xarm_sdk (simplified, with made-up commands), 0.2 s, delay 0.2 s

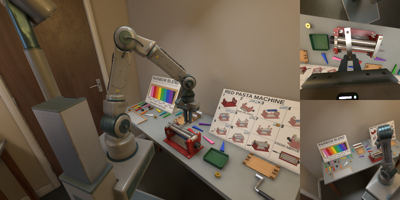R 309 -293 947, 0 1 -100, 30 95 1, 15. Base. Camera -367 -414 1371, 82 42 -38, 40 -91 -13
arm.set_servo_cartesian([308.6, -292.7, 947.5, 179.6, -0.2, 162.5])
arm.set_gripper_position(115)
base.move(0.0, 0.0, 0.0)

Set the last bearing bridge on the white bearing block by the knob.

arm.set_servo_cartesian([286.1, -347.2, 927.4, 179.9, -0.1, 149.9])
arm.set_gripper_position(0)
